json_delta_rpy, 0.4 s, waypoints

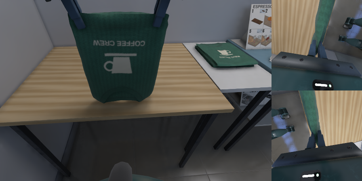R 507 -101 361, 21 18 -96, 98 2 21, 8. L 509 104 361, 20 -19 -96, -98 1 -21, 8. Base. Head -5 42. Camera 113 -8 464, 74 -7 -67, -9 -100 0

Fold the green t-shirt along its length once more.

{"right": {"position": {"x": -0.1, "y": -0.3, "z": 0.1}, "rotation": {"roll": 0.0, "pitch": 0.1, "yaw": 0.0}, "grip": 0.04}, "left": {"position": {"x": -0.1, "y": 0.3, "z": 0.1}, "rotation": {"roll": 0.0, "pitch": 0.1, "yaw": 0.0}, "grip": 0.04}}
